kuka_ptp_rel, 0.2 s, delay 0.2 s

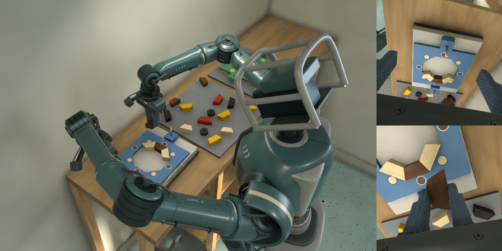R joints 104 31 -103 85 -77 85 -16, 517 -145 154, -1 0 -100, 93 -37 -1, 25. L joints 128 32 -126 80 -41 78 109, 510 157 255, -7 -28 -96, 97 -26 0, 110. Torso joints 404. Base. Camera 6 758 1139, 27 -66 -70, -93 -38 0

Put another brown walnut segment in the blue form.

R: PTP_REL {A1 -2.67, A2 -4.11, A3 -0.17, A4 -4.00, A5 -1.20, A6 -1.94, A7 -2.15}
R: GRIP(0.0)
